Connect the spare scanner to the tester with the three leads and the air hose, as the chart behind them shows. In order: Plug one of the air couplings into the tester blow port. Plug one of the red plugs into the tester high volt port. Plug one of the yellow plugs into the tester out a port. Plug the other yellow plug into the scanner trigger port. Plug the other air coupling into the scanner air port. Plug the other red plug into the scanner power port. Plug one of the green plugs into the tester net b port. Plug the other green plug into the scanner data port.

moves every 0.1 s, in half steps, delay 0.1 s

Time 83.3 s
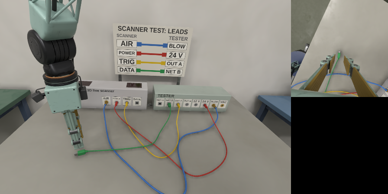C529 R438611347502600501461500592040e493431305

R498526499
hold
hold
hold
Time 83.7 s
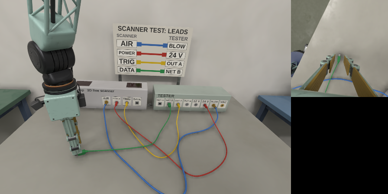C529 R438614347501600500461500592040e492433306

R505508510484502495480
R509512520468502487500
R509518524457502483500
R508516517457502483500
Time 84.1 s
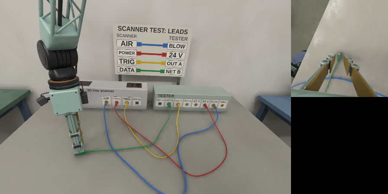C529 R439616350508598482463520591025e491443317

R506522513467502489500
R505528508478502494500
R503524502
R500516500
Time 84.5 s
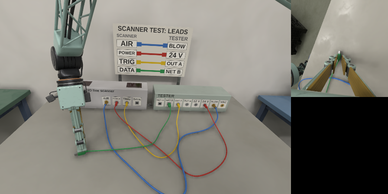C529 R440620352514593466465537586020e489455326

R502506492500500500500
R505508489500500500500
R506510487
R506512487
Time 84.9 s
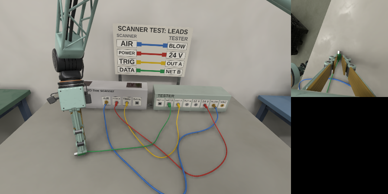C529 R441621350514593465465538586021e489456326

R506512487
R505512489503500499491
R502506492
hold
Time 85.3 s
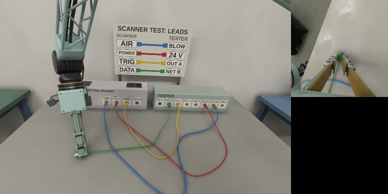C529 R442622348514593466465537586016e488455325

R501504498498500499500
R501504498500500500500
R501506498510500504495
R500506496519500507500
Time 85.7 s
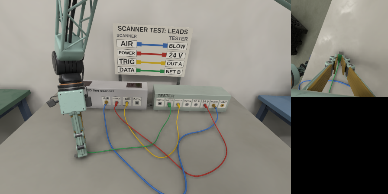C529 R442622348513593466465536587015e488455325

R501508494523500509500
R501508494522500506500
R502510492520500505500
R502510492520500505500
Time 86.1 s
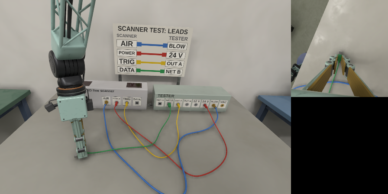C529 R442622347505599484464516592015e491444318

R504510493520498505500
R502510492517498503500
R502510492509500501500
R502508497
